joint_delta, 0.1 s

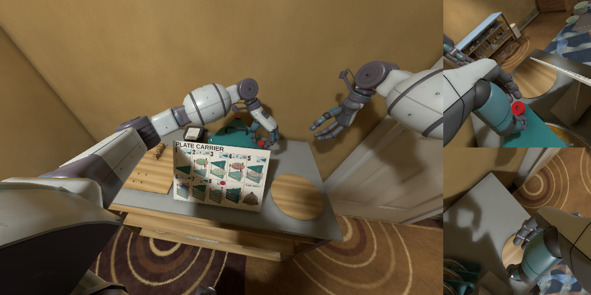R joints 93 40 -81 79 93 -94 102, 748 -171 290, -34 63 -70, 30 -63 -71, 44, tips 22 26 153, 30 90 154, 6 90 154. L joints 71 35 -59 91 95 -78 -49, 665 47 221, -1 -1 -100, 12 99 -1, 40, tips 22 -27 153, 30 -86 155, 6 -88 154. Torso joints 556. Base. Head 22 46. Camera 120 30 708, 65 26 -72, 37 -93 0

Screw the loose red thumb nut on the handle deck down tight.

R500500500500500500500499t500500500i500500500m500501500 L499502500503497504508497t500498500i500500500m500501501 B500500500
